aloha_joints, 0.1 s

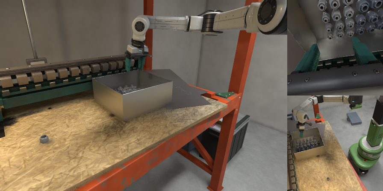R joints 36 85 -87 79 -107 81 -134, 935 51 173, 27 -2 -96, 4 100 -1, 75. Torso joints 525. Camera 170 610 393, 72 -59 -38, -63 -78 0
[0.632, 1.478, -1.516, 1.381, -1.871, 1.418, -2.347, 0.80, 0.525]

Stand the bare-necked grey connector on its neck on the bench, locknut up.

[0.686, 1.413, -1.566, 1.444, -2.048, 1.279, -2.269, 0.38, 0.525]
